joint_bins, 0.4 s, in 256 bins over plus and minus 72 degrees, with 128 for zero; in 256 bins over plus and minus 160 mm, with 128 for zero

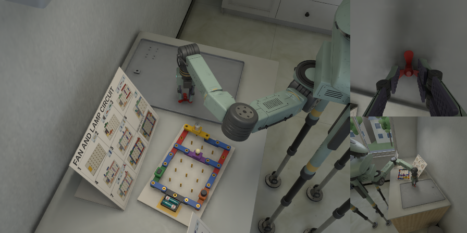R joints -58 106 91 114 75 83 17, 674 1 36, 0 0 -100, -95 -31 0, 30. Torso joints 578. Base. Camera 485 940 1227, 14 -56 -82, -96 -28 3

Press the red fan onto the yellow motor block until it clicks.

128 128 128 128 128 128 128 18 128 128 128 128
